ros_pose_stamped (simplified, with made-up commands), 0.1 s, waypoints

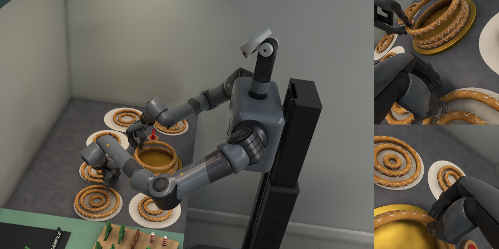R 487 -144 78, -18 6 -98, 92 -34 -19, 7, tips 17 30 123, 24 53 124, 6 52 123, -14 42 57. L 557 63 33, 2 8 -100, 33 94 8, 26, tips 17 -26 124, 25 -68 124, 6 -68 124, -13 -40 66. Base. Camera 267 1317 1233, 1 -82 -57, -99 -9 11
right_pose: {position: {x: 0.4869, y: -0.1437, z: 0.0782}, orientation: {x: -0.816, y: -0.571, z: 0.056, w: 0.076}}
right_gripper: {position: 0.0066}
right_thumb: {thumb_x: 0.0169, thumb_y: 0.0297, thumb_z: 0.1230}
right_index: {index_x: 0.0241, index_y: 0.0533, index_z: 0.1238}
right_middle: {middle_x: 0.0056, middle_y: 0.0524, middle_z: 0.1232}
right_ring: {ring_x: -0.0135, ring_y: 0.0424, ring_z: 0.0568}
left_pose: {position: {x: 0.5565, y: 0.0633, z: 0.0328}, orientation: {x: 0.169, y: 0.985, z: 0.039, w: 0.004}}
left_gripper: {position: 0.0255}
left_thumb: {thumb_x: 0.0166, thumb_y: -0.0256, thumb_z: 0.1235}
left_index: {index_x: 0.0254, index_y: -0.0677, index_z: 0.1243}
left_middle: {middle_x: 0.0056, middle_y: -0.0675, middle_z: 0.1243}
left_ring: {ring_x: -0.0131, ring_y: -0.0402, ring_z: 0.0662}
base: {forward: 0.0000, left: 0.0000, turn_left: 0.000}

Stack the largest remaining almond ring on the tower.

right_pose: {position: {x: 0.4871, y: -0.1436, z: 0.0614}, orientation: {x: -0.816, y: -0.572, z: 0.049, w: 0.069}}
right_gripper: {position: 0.0000}
right_thumb: {thumb_x: 0.0195, thumb_y: 0.0558, thumb_z: 0.1131}
right_index: {index_x: 0.0232, index_y: 0.0417, index_z: 0.1182}
right_middle: {middle_x: 0.0056, middle_y: 0.0412, middle_z: 0.1168}
right_ring: {ring_x: -0.0133, ring_y: 0.0417, ring_z: 0.0572}
left_pose: {position: {x: 0.5572, y: 0.0634, z: 0.0203}, orientation: {x: 0.166, y: 0.985, z: 0.039, w: 0.006}}
left_gripper: {position: 0.0254}
left_thumb: {thumb_x: 0.0165, thumb_y: -0.0257, thumb_z: 0.1235}
left_index: {index_x: 0.0253, index_y: -0.0670, index_z: 0.1243}
left_middle: {middle_x: 0.0056, middle_y: -0.0676, middle_z: 0.1243}
left_ring: {ring_x: -0.0134, ring_y: -0.0410, ring_z: 0.0653}
base: {forward: 0.0003, left: 0.0000, turn_left: 0.000}
